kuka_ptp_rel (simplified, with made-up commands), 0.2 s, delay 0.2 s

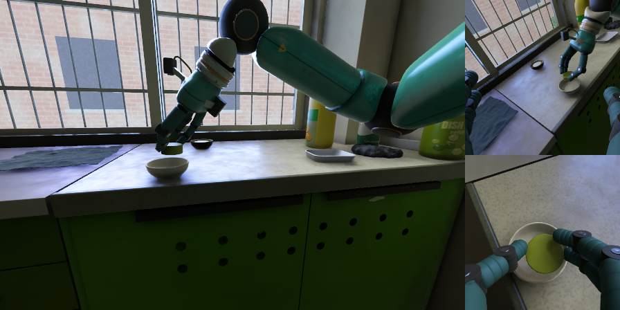R joints 70 62 -25 129 -120 79 -69, 534 -124 75, 52 39 -76, 70 -70 12, 31, tips 0 -24 145, 12 19 145, -12 29 147. L joints 43 55 21 141 -91 59 -115, 442 134 241, 50 -85 -18, -82 -40 -41, 126, tips 0 75 145, 12 -74 147, -12 -74 147. Torso joints 341. Camera 169 -49 128, 83 -51 -23, -52 -85 0

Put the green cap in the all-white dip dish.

R: GRIP(15.7)
R: SET_thumb({thumb_x 0.0, thumb_y 2.4, thumb_z -0.7})
R: SET_index({index_x 0.0, index_y -1.0, index_z 0.4})
R: SET_middle({middle_x 0.0, middle_y -1.2, middle_z -0.1})
L: PTP_REL {A1 0.04, A2 0.00, A3 -0.06, A4 0.00, A5 -0.03, A6 -0.01, A7 0.03}
